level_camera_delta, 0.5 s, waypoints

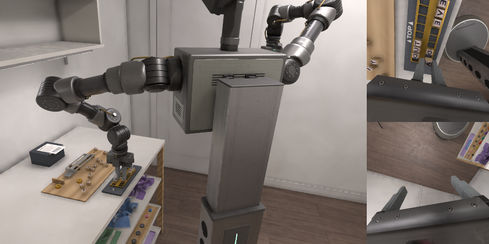R 482 251 1386, 0 100 0, -96 0 -30, 110. L -253 684 943, 0 100 0, 97 0 -24, 17. Base. Camera 742, 2 39 92, 100 -4 0

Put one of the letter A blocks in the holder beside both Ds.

R500500500 L500505501500500500496 B500500500
